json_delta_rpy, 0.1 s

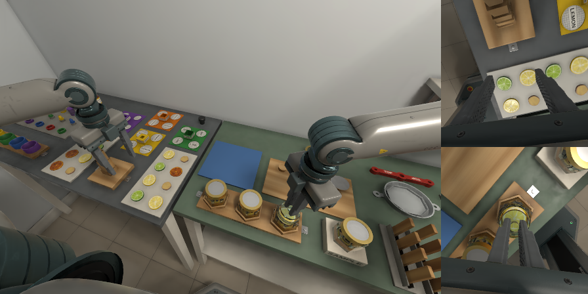R 420 -80 107, 0 0 -100, -83 -55 0, 15. L 379 467 130, 0 0 -100, 99 -11 0, 74. Base. Head 20 45. Camera 131 30 585, 66 24 -71, 34 -94 0

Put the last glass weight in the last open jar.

{"right": {"position": {"x": 0.3, "y": -0.7, "z": -2.0}, "grip": 0.08}}
